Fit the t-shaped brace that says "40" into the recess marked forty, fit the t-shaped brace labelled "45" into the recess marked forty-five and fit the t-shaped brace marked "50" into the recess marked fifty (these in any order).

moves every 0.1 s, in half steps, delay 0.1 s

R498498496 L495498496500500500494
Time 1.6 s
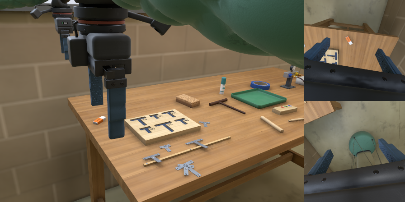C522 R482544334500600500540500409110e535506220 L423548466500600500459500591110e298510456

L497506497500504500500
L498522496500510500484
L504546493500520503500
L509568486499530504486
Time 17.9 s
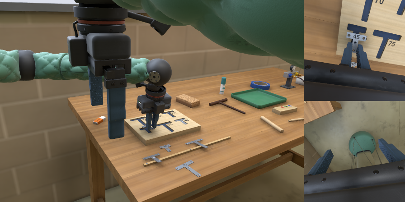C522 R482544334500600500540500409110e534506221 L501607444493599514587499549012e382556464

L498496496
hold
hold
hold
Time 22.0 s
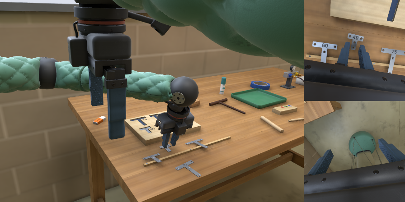C522 R482544334500600500540500408110e534506221 L517614425488597523590501544022e404561456

L500510497
L497504497
L498500499
L498500499500502500487
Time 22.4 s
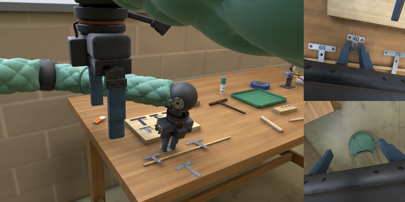C522 R482544334500600500540500409110e534506221 L517617425488597523590501544023e404562456

hold
L498500499502500501500
hold
hold
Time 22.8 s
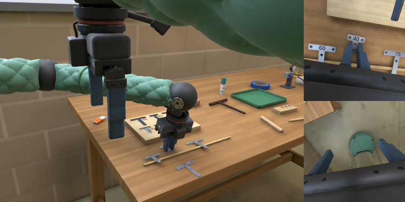C522 R482544334500600500540500409110e534506221 L517617425488597523590501543012e404562456

L498500499500500500497
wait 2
L497482497
L497464500e508486499
L496442517498498499500e502476504
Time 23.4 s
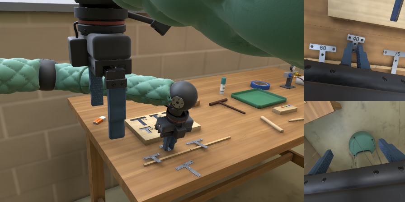C522 R482544334500600500540500409110e534506221 L516615425488597523590501543012e404562456

L494432539e494474508
L488442568497498497500e480480512
L486462587494498498500e470484514
L485480601493496496500e469492513
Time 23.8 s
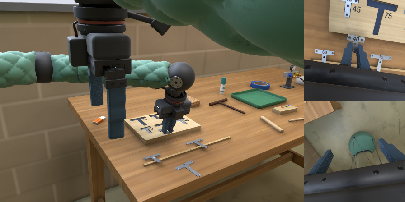C522 R482544334500600500540500409110e534506221 L515604436489597521589500545012e400556459

L485490601494496495500e470494512
L484500598494496495500
L484502595495496496500
L486508587495496496500
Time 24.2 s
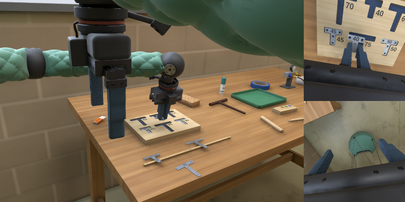C522 R482544334500600500540500408110e534506221 L512603458491598515588500547012e391553462

L489512574
L491512555498498499500
L494510536
L496504517
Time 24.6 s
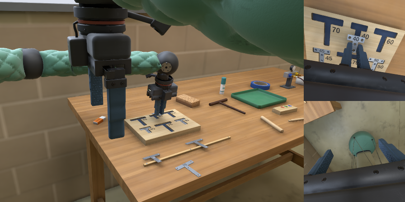C522 R482544334500600500540500409110e534506221 L510606472492599513587501549012e387554463

L497500503501500498500
hold
hold
L494500508
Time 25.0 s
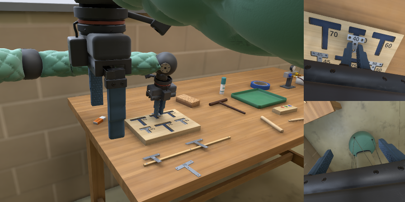C522 R482544334500600500540500409110e534506221 L509607474493599513587500549012e386554463

L489504517
L489508517
L494510508
L496510502
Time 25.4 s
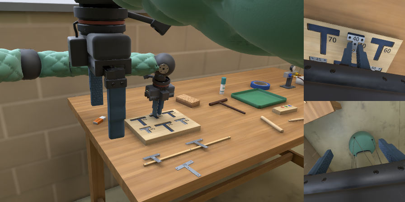C522 R482544334500600500540500408110e534506221 L508609477493599513587500549012e385555464

L497506497
L498502496
L500502497
hold
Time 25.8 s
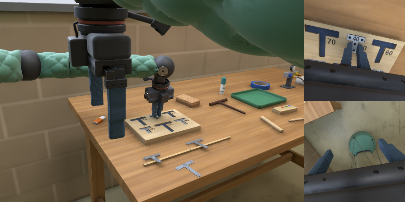C522 R482544334500600500540500408110e534506221 L507611477493599513587500549012e384556464

hold
hold
L498496496500500500503
hold
hold
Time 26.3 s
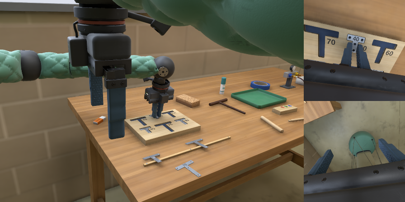C522 R482544334500600500540500409110e534506221 L507611477493599513587500549015e384556464

L498496499
hold
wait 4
L498478496e515492497
L494456495500500500540
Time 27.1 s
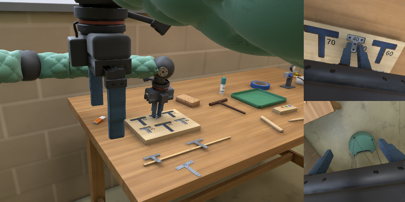C522 R482544334500600500540500408110e534506221 L507611477493599513587500549015e384556464

L482430490500500500540
L469420485500500500540
L460416480500500500540
L454426478500500500531
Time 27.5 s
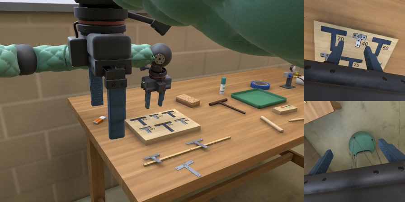C522 R482544334500600500540500409110e534506221 L503597475493599513587500549060e381551465

L462442480
L475454487
L488476493
L495490496
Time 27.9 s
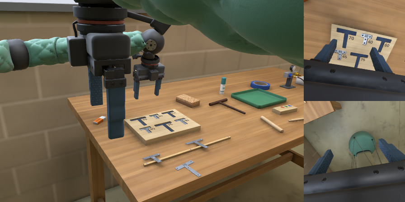C522 R482544334500600500540500408110e534506221 L496586472493599513587500549080e374547467

hold
hold
hold
L497494497
L497494497
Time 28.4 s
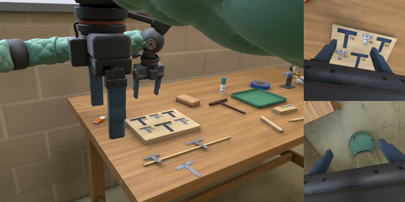C522 R482544334500600500540500409110e534506221 L496586472493599513587500549080e374547467

L497494497
hold
hold
hold
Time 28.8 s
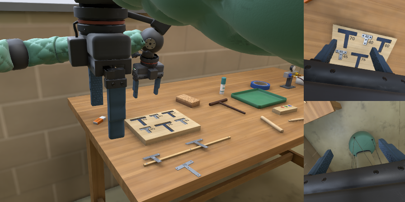C522 R482544334500600500540500408110e534506221 L496586472493599513587500549080e374547467

hold
hold
hold
hold
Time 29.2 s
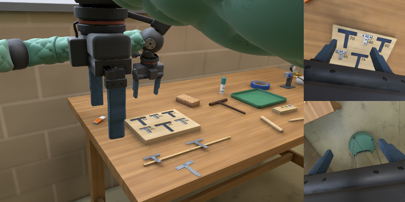C522 R482544334500600500540500408110e534506221 L496586472493599513587500549080e374547467

done
